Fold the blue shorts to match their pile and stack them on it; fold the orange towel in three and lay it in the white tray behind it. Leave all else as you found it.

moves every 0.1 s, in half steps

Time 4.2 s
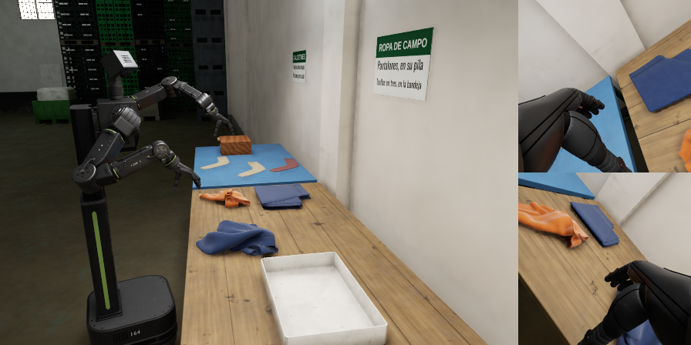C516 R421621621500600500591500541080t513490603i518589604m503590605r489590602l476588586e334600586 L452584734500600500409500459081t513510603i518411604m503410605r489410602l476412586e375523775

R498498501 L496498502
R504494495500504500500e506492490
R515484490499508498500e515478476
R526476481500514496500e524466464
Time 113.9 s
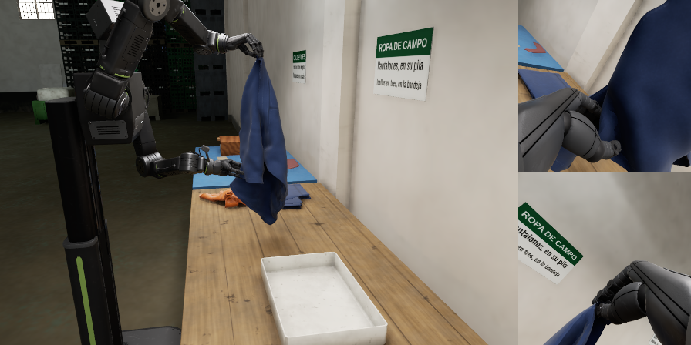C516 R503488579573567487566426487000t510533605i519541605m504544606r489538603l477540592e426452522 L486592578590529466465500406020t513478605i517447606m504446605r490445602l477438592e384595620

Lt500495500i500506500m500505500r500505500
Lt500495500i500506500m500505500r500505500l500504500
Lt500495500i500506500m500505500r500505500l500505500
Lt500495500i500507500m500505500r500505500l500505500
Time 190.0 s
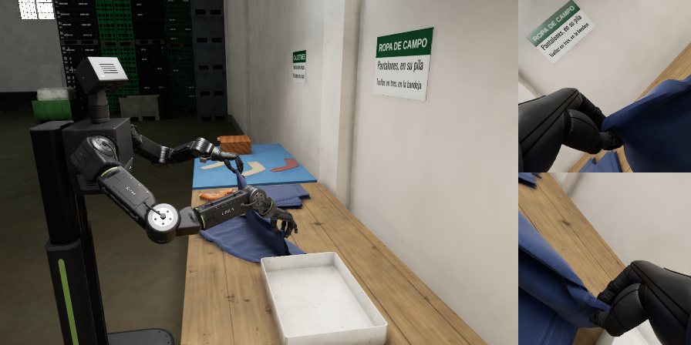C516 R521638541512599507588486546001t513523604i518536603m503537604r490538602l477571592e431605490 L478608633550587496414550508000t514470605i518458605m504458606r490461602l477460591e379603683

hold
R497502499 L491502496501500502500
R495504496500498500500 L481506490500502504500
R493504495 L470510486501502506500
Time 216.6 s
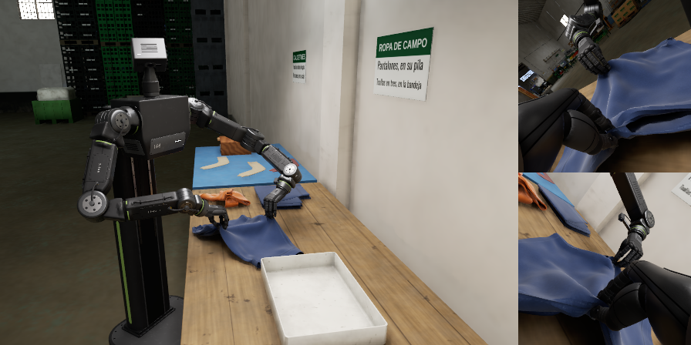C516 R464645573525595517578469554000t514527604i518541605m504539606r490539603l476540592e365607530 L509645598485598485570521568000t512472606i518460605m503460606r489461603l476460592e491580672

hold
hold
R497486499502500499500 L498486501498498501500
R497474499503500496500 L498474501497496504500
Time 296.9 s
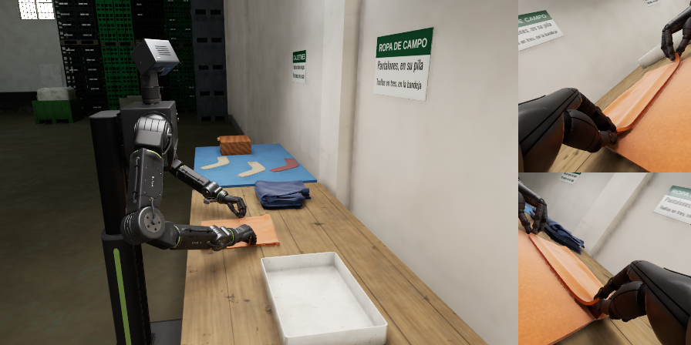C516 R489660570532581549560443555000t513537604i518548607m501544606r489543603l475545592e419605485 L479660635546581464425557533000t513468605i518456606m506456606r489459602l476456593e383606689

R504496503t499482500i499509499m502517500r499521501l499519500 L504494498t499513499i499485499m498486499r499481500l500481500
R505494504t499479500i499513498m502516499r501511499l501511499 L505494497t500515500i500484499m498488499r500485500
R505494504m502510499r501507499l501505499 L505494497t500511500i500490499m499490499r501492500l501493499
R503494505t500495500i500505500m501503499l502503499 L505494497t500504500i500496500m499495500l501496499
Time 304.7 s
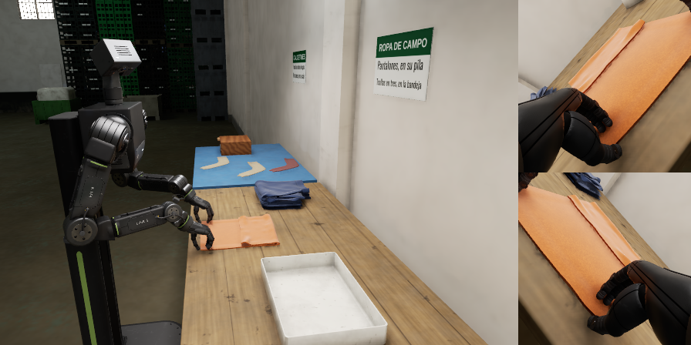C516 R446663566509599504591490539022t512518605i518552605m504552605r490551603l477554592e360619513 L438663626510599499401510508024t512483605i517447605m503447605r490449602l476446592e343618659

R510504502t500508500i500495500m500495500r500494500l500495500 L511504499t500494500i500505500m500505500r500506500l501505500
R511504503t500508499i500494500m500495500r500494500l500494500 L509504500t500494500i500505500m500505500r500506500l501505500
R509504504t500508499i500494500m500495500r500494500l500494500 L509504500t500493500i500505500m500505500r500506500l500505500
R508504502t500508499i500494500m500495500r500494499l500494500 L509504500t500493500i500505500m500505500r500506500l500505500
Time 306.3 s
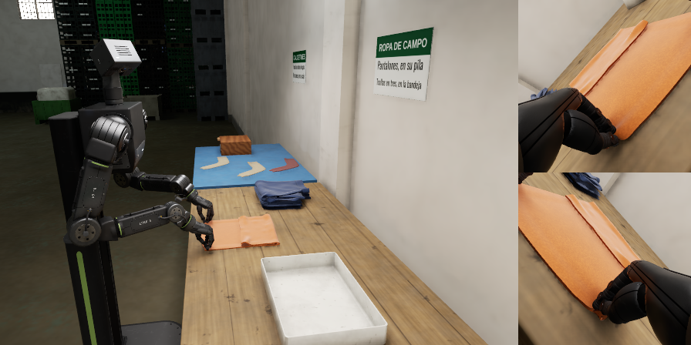C516 R449663567510599504591489539000t511541602i517537604m502539604r489538602l477540592e362620514 L441662626511599499401511508000t513471605i518460605m504458606r489462602l477460592e345618658

R502494499 L500500500
R503490501502500499500t506523486i498485491 L500494500497500499500
R504484500504500498500m502492496 L503488501
R503480501 L503484501496500497500
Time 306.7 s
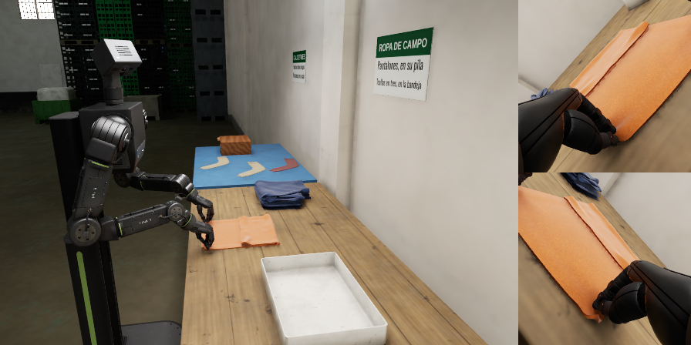C516 R449661567510599505591489539000t511541602i517537604m502539604r489538602l477540592e362620514 L441661626511599498401511508000t513471605i518459605m505458606r489462602l477460592e344618659

R502478499504500498500 L503480501
R503478501504498500500 L501478502498500496500
R502478499504498500500 L503478501
R503480501504500498500i498488494m502494496r500504500l500504500 L503480501496500497500
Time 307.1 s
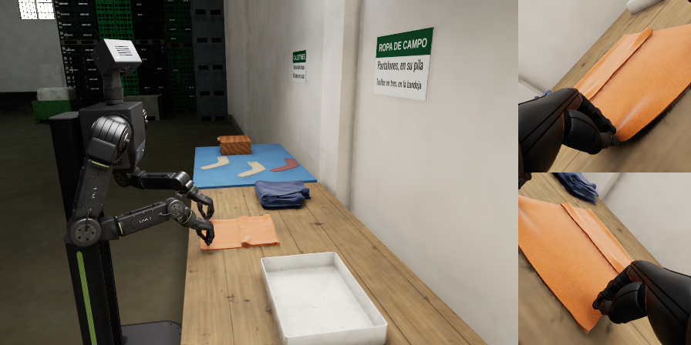C516 R450658567510599507591488540000t511541601i517537603m502539605r489538602l477540592e362619512 L442658626513599497401513508000t513471605i518459605m505458606r489462602l477460592e344618659

R502482499504500498500t505520489i499490494m502495496 L503482501
R502488499t503512494i500494498m501497498 L500486500
R500492500t500502498i501499500m498500500 L500492500
Rt499496500i501503501m498501501
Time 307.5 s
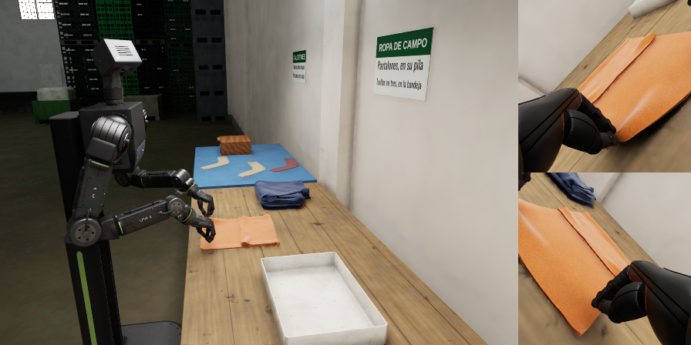C516 R450655567511599509591486539000t512541602i520538604m504540605r489542602l477543592e363619512 L442655626513599496401514508000t513471605i518459605m505458606r489462602l477460592e345618660

Ri499503501
hold
Rt499497500i501502501m499502501
Rr500501500l500501500
R496500500501500497500t498490501i502507502m499509502r499507501l499506501
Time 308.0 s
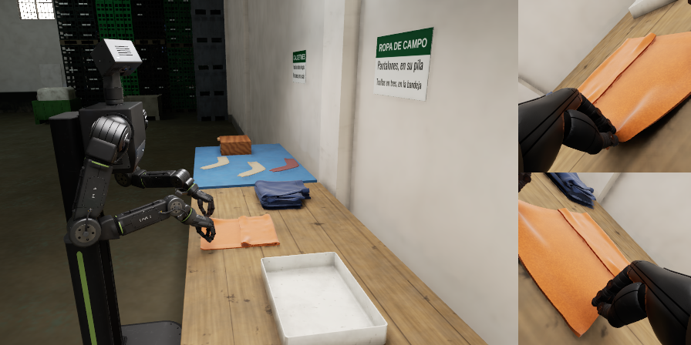C516 R450655567511599509591486539000t511539601i520540605m503540604r489542602l477544592e363619512 L442655626513599496401514508000t513471605i518459605m505458606r489462602l477460592e345618660

R488500499500500496500t498478502i502519504m498520503r500516502l498514501
R484498500501500493500t498471502i501528502m499527502r499524501l499522501
R482498500501500493500t500477501i500524500m500519500r501518500l501520499
R482498500502500490500t501487500i499514499m502512498
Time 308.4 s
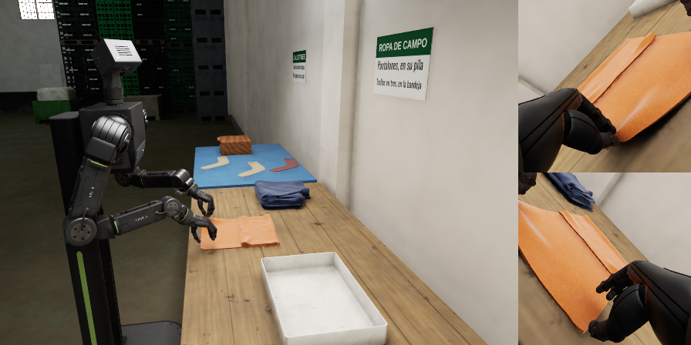C516 R448655567515598509590483539041t510511603i521565609m501566607r489565603l476566593e359618512 L442655626513599495401514508000t513471605i518459605m505458606r489462602l477460592e345618660

R482500500502502490500t502495500i498508498r501506499l501507498
R484500500502502490500i498503498
R487500500502500490500t501500501l500502500
R491500500502500490500t501501501i499499499
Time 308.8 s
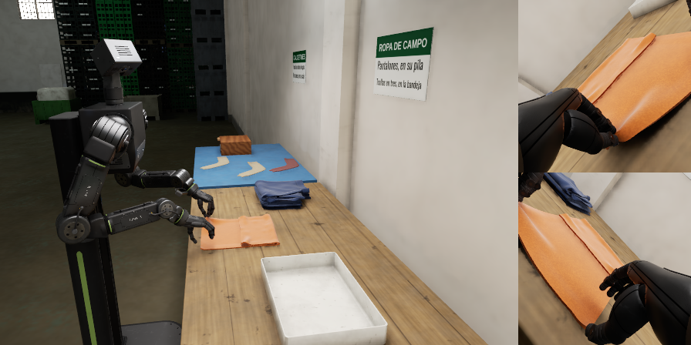C516 R445655567521597510589477539048t511509603i519569606m503569605r490569602l477571592e354616512 L442655626513599495401514508000t513471605i518459605m505458606r489462602l477460592e345618660

R493502499501500493500
R497508499
R497512499t501501501i499499500
R498518501
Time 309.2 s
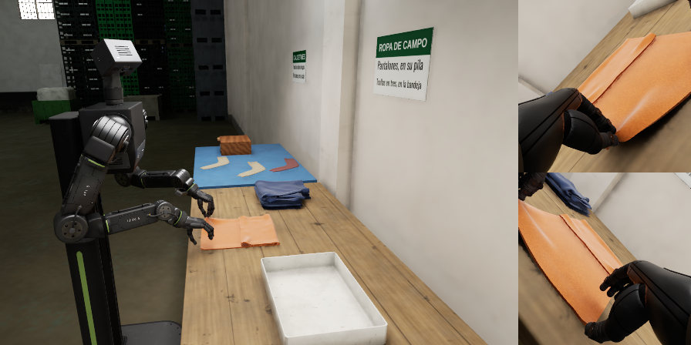C516 R445656567523597510589475539046t512510604i518569606m503569605r490569602l477571592e352616512 L442655626513599496401514508000t513471605i518459605m505458606r489462602l477460592e345618660

R500520500
R500520500i500500499
R499518498
R499516498
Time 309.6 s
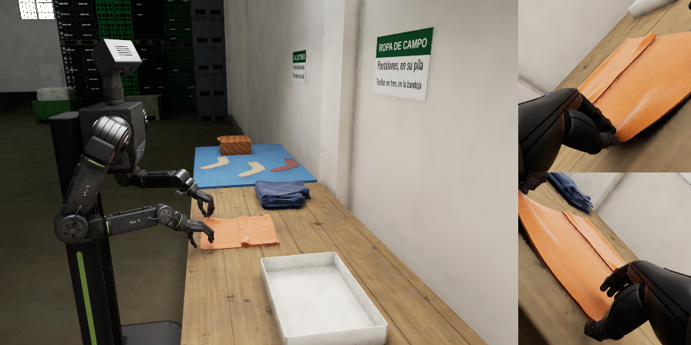C516 R445660567523597510589475539045t512510605i518568605m503569605r490569602l477571592e352616513 L442655626513599496401514508000t513471605i518459605m505458606r489462602l477460592e345618660

R499514498
R500512500
R500510500
hold
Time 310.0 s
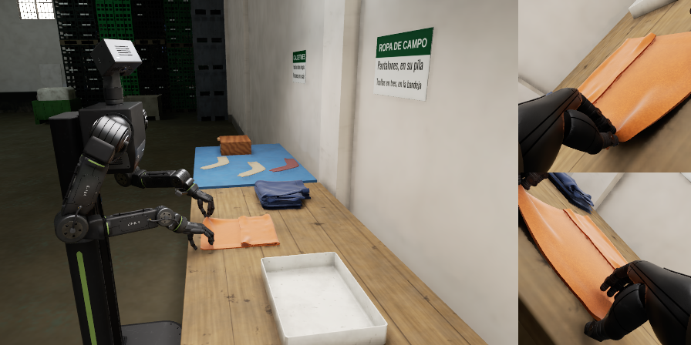C516 R445661567523597510589475539045t512510605i518569605m503569605r490569602l477571592e353616513 L442655626513599496401514508000t513471605i518459605m505458606r489462602l477460592e345618660

hold
hold
R503506501t500502500i500497501m500497500r500497500l500498500
R505506502t500504500i500495501m500495500r500495500l500496500
R506506503i500495500l500496500
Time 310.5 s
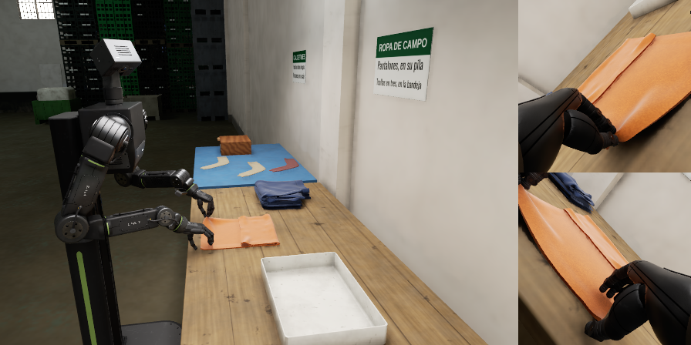C516 R445661567523597510589475539042t512511605i518565606m503566605r490566602l477568592e353616513 L442655626513599496401514508000t513471605i518459605m505458606r489462602l477460592e345618660

R509508504501500497500i500495500m500495500r500495500l500496500
R509508504t501504500i500494500m500495500r500495500l500496500
R511508503t501505500i500495500m500495500r500495500l500496500e512504493
R511508503i500494500m500495500r500495500l500496500
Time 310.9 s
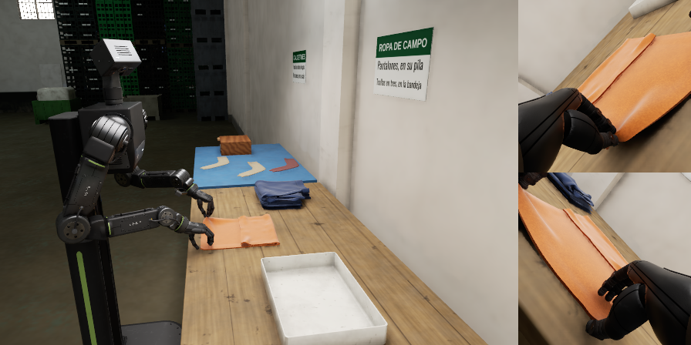C516 R446661568523597510589475539033t512513605i518559606m503560605r490560602l477563592e354617513 L442655626513599496401514508000t513471605i518459605m505458606r489462602l477460592e345618660

R511510503t501505500i500494500m500495500r500495500l500496500
R511510503t501505500i500494500m500495500r500495500l500495500
R511510503t500505500i500494500m500495500r500495500l500495500e513504495
R511512503t500506500i500494500m500495500r500495500l500495500e515504494
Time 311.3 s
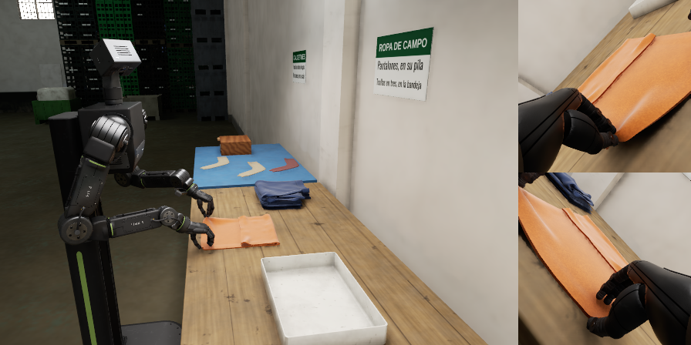C516 R447662569523597510589475539024t512516604i518552606m503554605r490554602l477558592e356617512 L442655626513599496401514508000t513471605i518459605m505458606r489462602l477460592e345618660

R511512503t500506500i500494500m500495500r500495500l500495500
R510512502t500505500i500493500m500495500r500495500l500494500
R510512502t501505500i500493500m500495500r500495500l500494500
R511512503t501505500i500493499m500495500r500495500l501494500
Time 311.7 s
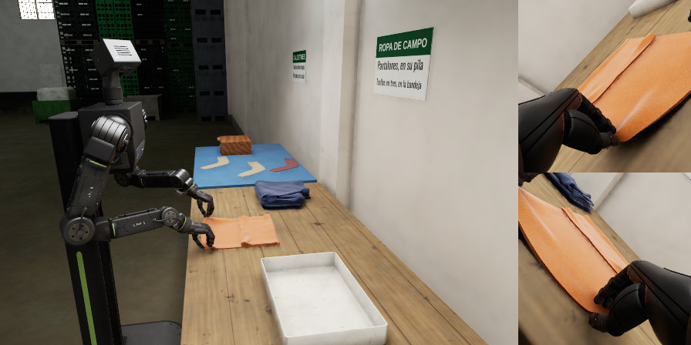C516 R449662569523597510589474539012t512522604i518545606m503548606r490548602l476551592e358618512 L442655626513599496401514508000t513471605i518459605m505458606r489462602l477460592e345618660

R511512503t500505500i500493498m500494500r500494500l501494500
R511510503t500504500i500494498m500494499r500494500l500494500
Rt500504501m500494500r500494500l500494500
Rt500504501m500494500r500494500l500494500
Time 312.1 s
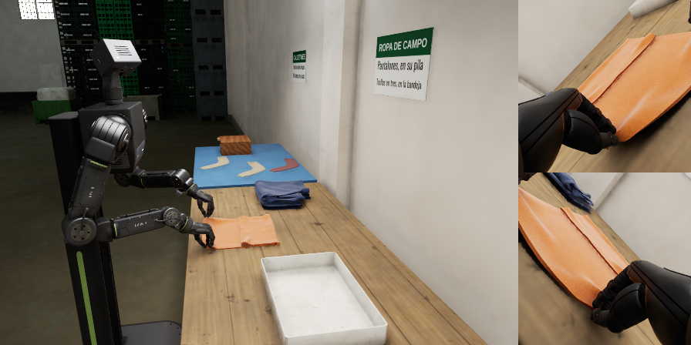C516 R450662570524597510589474539001t513527604i518538604m503542606r490541603l476544592e359618512 L442655626513599496401514508000t513471605i518459605m505458606r489462602l477460592e345618660

Rt500504501
Rt500506500
Rt500508499l500498499
Rt500508499
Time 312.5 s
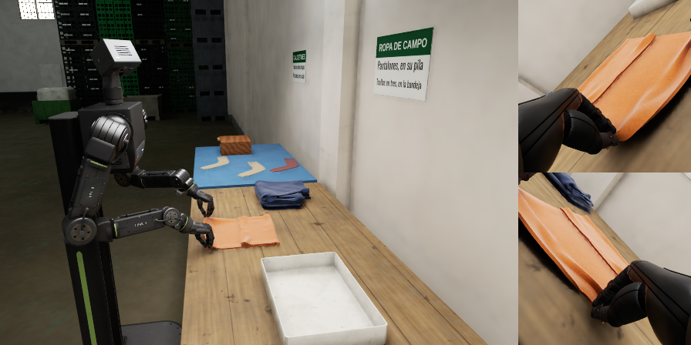C516 R450662570524597510588474539000t513530605i518538604m503540607r490538603l477540592e359618512 L442655626513599496401514508000t513471605i518459605m505458606r489462602l477460592e345618660

Rt500508499
Rt500506499
Rt501516494i499493497m501494497
Rt503527487i497487493m502491494
Rt504534481i496483491m502488493
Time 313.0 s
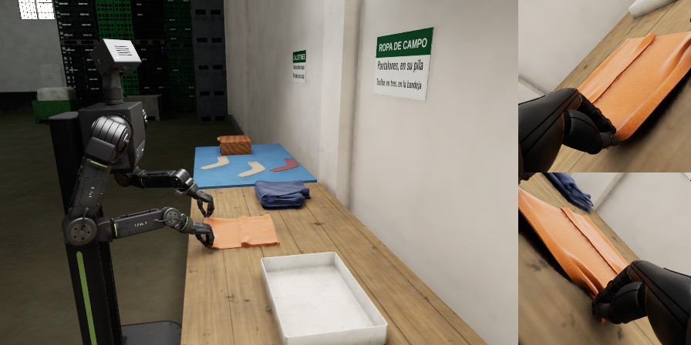C516 R450663570524596510588474539000t512534605i519537604m502540606r490538603l477539591e359618513 L442655626513599495401514508000t513471605i518459605m505458606r489462602l477460592e345618660

hold
hold
Ri497486492
hold
R500500500
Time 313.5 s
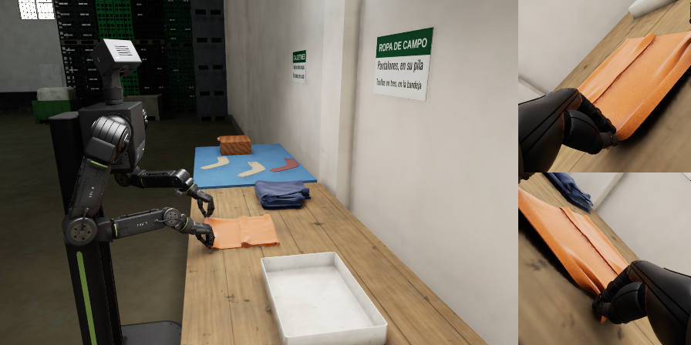C516 R450663570524596510588474539000t511535604i518536603m503540606r490538603l477539591e359618513 L442655626513599495401514508000t513471605i518459605m505458606r489462602l477460592e345618660

R502492499
R501484497499500503500
R501476497
R499472498
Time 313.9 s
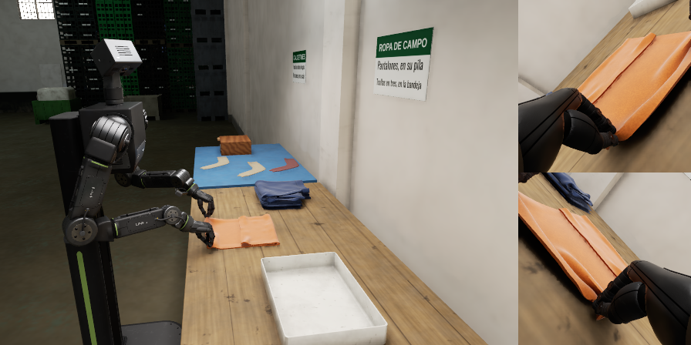C516 R450661569523597510589475539000t511536604i518536603m503540606r490538603l477539591e359618512 L442655626513599496401514508000t513471605i518459605m505458606r489462602l477460592e345618660

R499472498
R500474500501500502500
R502478499
R502486499
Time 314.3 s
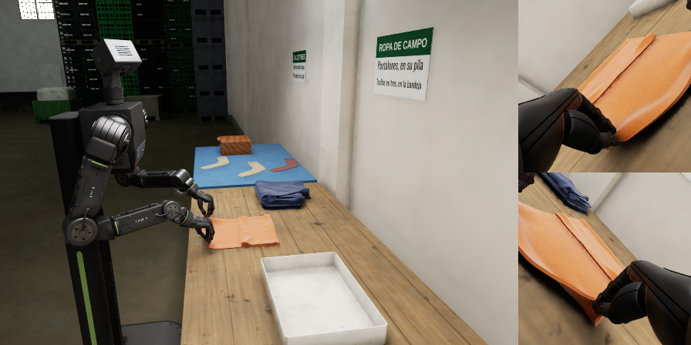C516 R450656569522597510589475539000t511536604i518536603m503540606r490538603l477539591e360618511 L442655626513599496401514508000t513471605i518459605m505458606r489462602l477460592e345618660

hold
hold
hold
R504492498501500502500 L504492500498500496500
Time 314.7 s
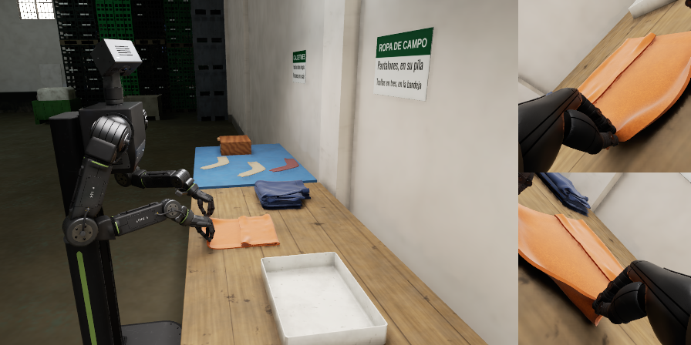C516 R451655569522597510589476539000t511536604i518536603m503540606r490538603l477539591e360618511 L442655626513599495401514508000t513471605i518459605m505458606r489462602l477460592e345618660

R510486497502500504500 L510486502495500496500
R515480494506498506500 L515482503494500494500
R519480492506498506500 L517480502494502494500
R520478494506498508500 L520478503494502494500
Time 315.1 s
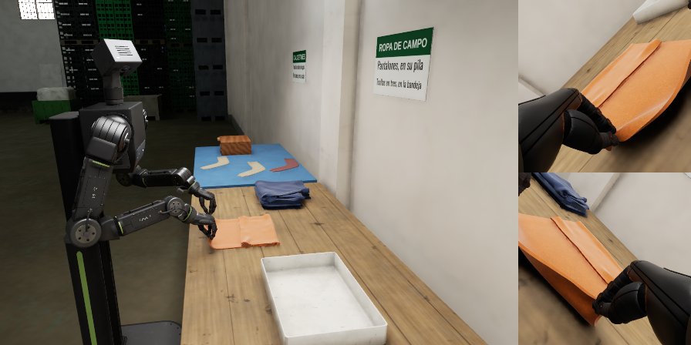C516 R453652568519597513589477539000t511536604i518536603m503540606r490538603l477539591e364619509 L445652626517598492402517508000t513471605i518459605m505458606r489462602l477460592e346618661

R520478496506498506500 L520476503494502494500
R522478499507498505500 L521476505494500494500
R523476501506498503500 L521476505494500494500
R524474503508500502500 L523476506493500495500
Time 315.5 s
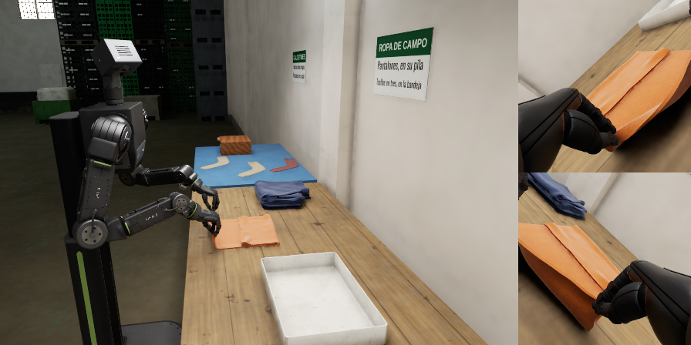C516 R457648569516597517590479539000t511536604i518536603m503540606r490538603l477539591e369620507 L449648627520597489402521508000t513471605i518459605m505458606r489462602l477460592e348618663

R526474502507500501500 L525474505494500497500
R526474502509500500500 L528474506492500498500i498519490
R529474503509500500500 L530474505492500498500
R529476503509500500500 L531476506492500498500
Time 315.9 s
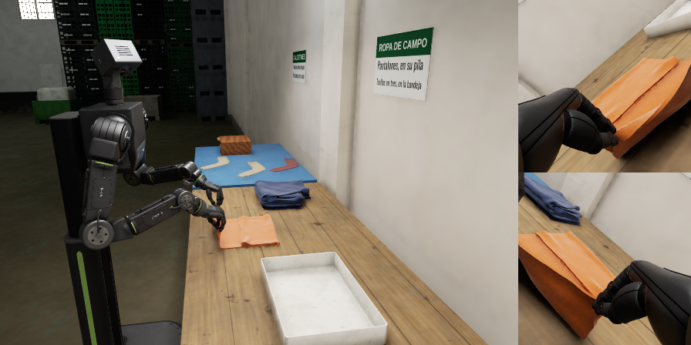C516 R462644569515596522590477538000t511536604i518536603m503540606r490538603l477539591e375620507 L454644628521597485403522507000t513471605i518459605m505458606r489462602l477460592e353618665

R531476504507500501500 L531476506494500497500
R531476504507500501500 L532476505494500497500
R534476504 L533476507495498498500
R534478504504502500500 L535478506496498500500
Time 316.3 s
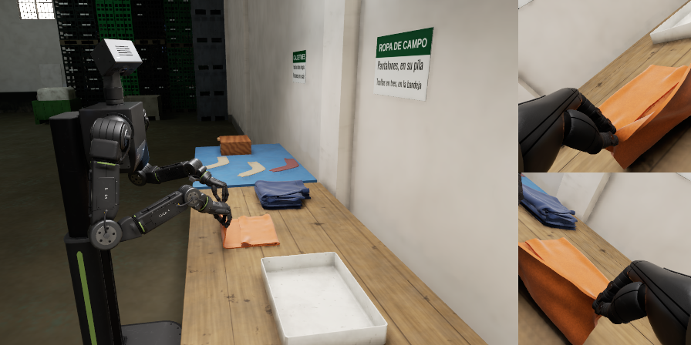C516 R468640570515596525590476537000t511536604i518536603m503541606r490538603l477539591e381621507 L460640629522596481403524506000t513471605i518459605m505458606r489462602l477460592e358618666

R537478505503504501500 L537478505496496500500
R537478505503504501500 L540478506
R537480505501504502500 L540480506498496501500
R537482505501504502500 L540482508498496501500
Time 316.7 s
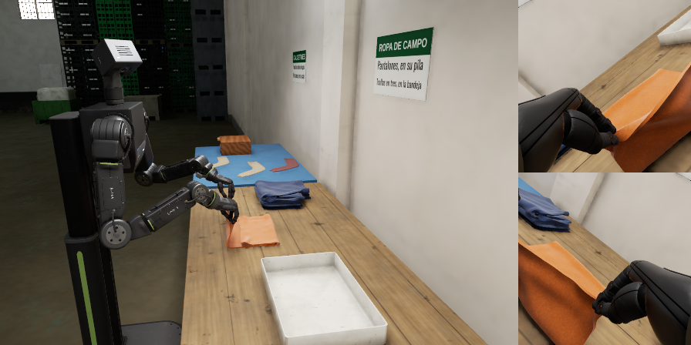C516 R474637571515595526591477534000t511536604i518536603m503541606r490538603l477539591e387622510 L467637630522595480403523503000t513471605i518459605m505458606r489462602l477460592e365619666

R540484506502504504500 L542484507496496502500
R540488506 L542490507497496504500
R540494506502504504500 L542494507497496504500
R540500506499504507500 L541498505499496507500
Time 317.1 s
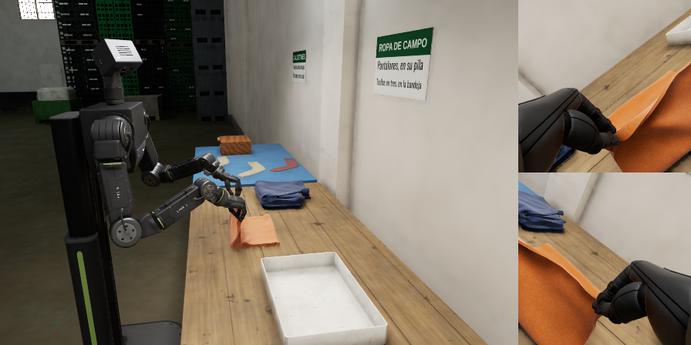C516 R481635572513596526592479532000t511536604i518536603m503541606r490538603l477539591e394622513 L474635631520596479402521501000t513471605i518459605m505458606r489462602l477460592e373619665

R542504507498506510500 L542504507500494509500
R543508509497506511500 L544508506501494511500
R543512509497506511500 L544512506499494512500
R542516507497506511500 L542514507499494512500
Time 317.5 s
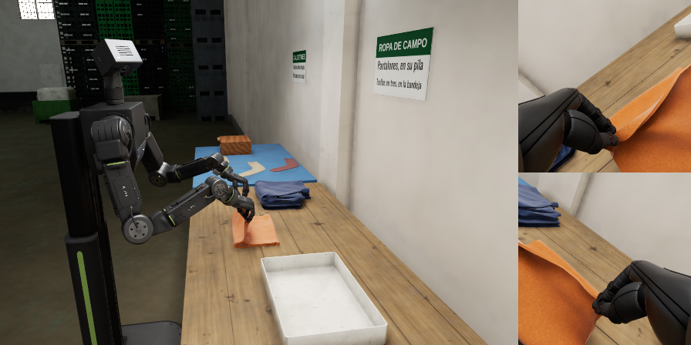C516 R489637574507597524594486529000t511536604i518536603m503541606r490538603l477539591e402621517 L482637632515597479401514498000t513471605i518459605m505458606r489462602l477460592e382618663

R541516505497506511500 L540516508499494512500
R540518506497506511500 L540518506501494511500
R538518507495504512500 L540518506501494511500
R535520506493504513500e551484511 L537520505502496512500
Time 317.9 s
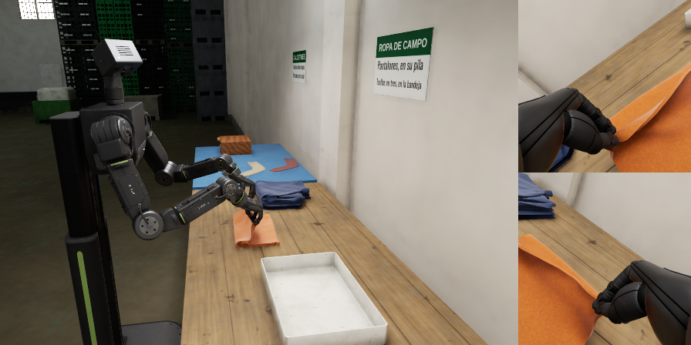C516 R496641575501598522596493527000t511536604i518536603m503541606r490538603l477539591e410620521 L489641633508598480400507494000t513471605i517459605m505458606r489462602l477460592e390617661

R535520506491504514500e556478502 L536520504504496516500
R534522504491506514500e555476505 L533522503504496516500
R533524503490506515500t506527484 L533522503504494516500
R531524504490504515500e548476513 L531524504504496516500
